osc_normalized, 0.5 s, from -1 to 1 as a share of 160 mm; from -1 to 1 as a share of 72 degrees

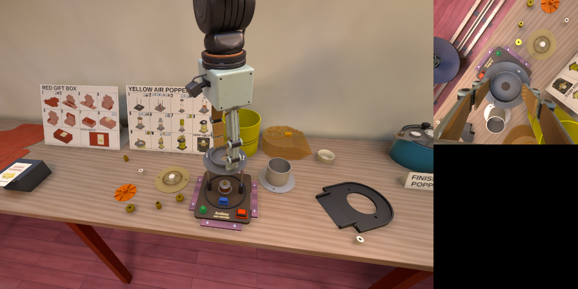R 619 398 187, 0 0 -100, 87 49 0, 82. Base. Camera 202 349 545, 77 13 -62, 14 -99 -3

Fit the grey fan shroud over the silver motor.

[0.000, 0.000, -0.370, 0.000, 0.000, 0.000, 0.17, 0.000, 0.000, 0.000]
